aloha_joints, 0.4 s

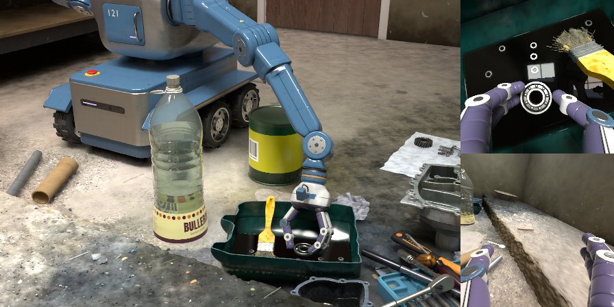R joints 130 59 96 65 -59 -83, 576 -319 286, 64 76 -10, 74 -59 32, 126, tips 0 -75 146, 12 74 147, -12 74 147. L joints 82 61 40 54 -37 -12, 446 756 23, 49 9 -87, 2 -100 -10, 44, tips 0 31 145, 12 -26 145, -12 -34 147. Torso joints 18. Camera 1499 1211 748, -78 -48 -40, -52 85 -1
[1.439, 1.058, 0.701, 0.950, -0.648, -0.204, 0.35, 0.000, 0.031, 0.145, 0.012, -0.026, 0.145, -0.012, -0.034, 0.147, 2.264, 1.024, 1.679, 1.128, -1.022, -1.440, 1.00, 0.000, -0.075, 0.146, 0.012, 0.074, 0.147, -0.012, 0.074, 0.147, 0.018]

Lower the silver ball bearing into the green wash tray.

[1.437, 1.057, 0.700, 0.952, -0.649, -0.204, 0.51, 0.000, 0.042, 0.145, 0.012, -0.038, 0.146, -0.012, -0.039, 0.147, 2.264, 1.024, 1.679, 1.128, -1.022, -1.440, 1.00, 0.000, -0.075, 0.146, 0.012, 0.074, 0.147, -0.012, 0.074, 0.147, 0.018]
